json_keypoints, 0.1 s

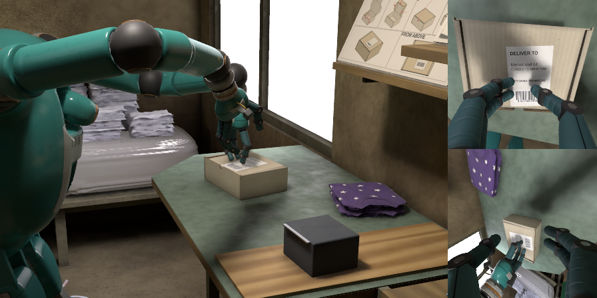R 568 -35 201, 37 41 -83, -78 -35 -52, 71, tips 0 -45 146, 12 43 147, -12 44 147. L 573 152 93, 5 3 -100, 42 -91 0, 26, tips 0 22 145, 12 -21 147, -12 -21 147. Base. Camera 371 -1433 571, 10 96 -27, 99 -10 0
{"right": {"points": [523.2, -84.1, 301.4, 603.5, -18.9, 225.3, 532.6, -51.1, 177.7], "thumb": [0.0, -44.9, 145.6], "index": [11.5, 43.4, 146.6], "middle": [-11.5, 43.7, 146.8]}, "left": {"points": [566.8, 149.0, 213.2, 583.2, 131.1, 93.4, 563.7, 173.0, 93.4], "thumb": [0.0, 22.3, 145.2], "index": [11.5, -20.9, 146.5], "middle": [-11.5, -21.2, 146.6]}, "base": [0.0, 0.0, 0.000]}

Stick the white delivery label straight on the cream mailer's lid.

{"right": {"points": [523.1, -84.1, 301.3, 603.6, -18.8, 225.5, 532.4, -51.2, 177.5], "index": [11.5, 43.8, 146.6], "middle": [-11.5, 44.0, 146.8]}, "left": {"points": [545.4, 137.8, 215.2, 562.0, 119.6, 95.5, 542.5, 161.8, 95.4], "thumb": [0.0, 22.8, 145.9], "index": [11.5, -21.6, 146.8], "middle": [-11.5, -20.9, 146.3]}, "base": [0.1, 0.0, 0.000]}
